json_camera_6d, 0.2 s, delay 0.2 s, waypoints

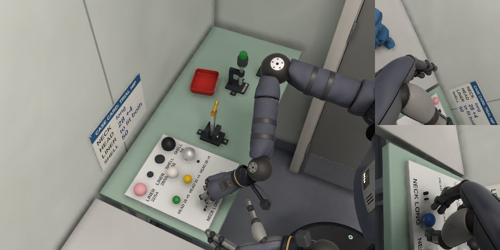R 87 231 1316, -18 28 94, -91 32 -27, 32, tips 15 23 124, 23 69 126, 7 69 125, -10 40 66, -21 39 59. L 99 221 940, -52 -58 63, 79 -61 9, 96, tips 15 12 123, 21 -106 124, 4 -106 125, -13 -107 122, -28 -104 102. Camera 2058, -3 -60 -80
{"right": {"position": [0.087, 0.231, 1.316], "rotation": [0.379, 0.904, -0.198, -0.908, 0.321, -0.270], "gripper": 0.032, "thumb": [0.015, 0.023, 0.124], "index": [0.023, 0.069, 0.126], "middle": [0.007, 0.069, 0.125], "ring": [-0.010, 0.040, 0.066], "little": [-0.021, 0.039, 0.059]}, "left": {"position": [0.099, 0.221, 0.940], "rotation": [-0.326, -0.544, -0.773, 0.790, -0.606, 0.093], "gripper": 0.096, "thumb": [0.015, 0.012, 0.123], "index": [0.021, -0.106, 0.124], "middle": [0.004, -0.106, 0.125], "ring": [-0.013, -0.107, 0.122], "little": [-0.028, -0.104, 0.102]}}

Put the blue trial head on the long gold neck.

{"right": {"position": [0.088, 0.237, 1.324], "rotation": [0.379, 0.904, -0.197, -0.907, 0.322, -0.271], "gripper": 0.019, "thumb": [0.015, 0.028, 0.124], "index": [0.023, 0.060, 0.126], "middle": [0.007, 0.061, 0.125], "ring": [-0.010, 0.040, 0.065], "little": [-0.021, 0.039, 0.059]}, "left": {"position": [0.099, 0.222, 0.940], "rotation": [-0.325, -0.546, -0.772, 0.796, -0.599, 0.089], "gripper": 0.096, "thumb": [0.015, 0.012, 0.123], "index": [0.021, -0.106, 0.124], "middle": [0.004, -0.106, 0.125], "ring": [-0.013, -0.107, 0.122], "little": [-0.028, -0.104, 0.102]}}
